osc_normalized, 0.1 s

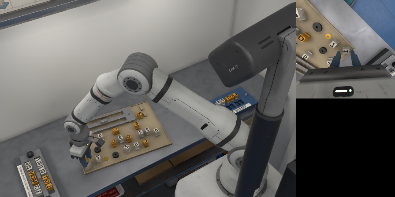R 503 390 56, 0 0 -100, -67 74 -1, 32. Base. Camera -361 558 1159, 64 -34 -68, -50 -86 -4

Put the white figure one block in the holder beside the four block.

[0.000, 0.001, -0.046, 0.000, 0.000, 0.000, 0.42, 0.000, 0.000, 0.000]
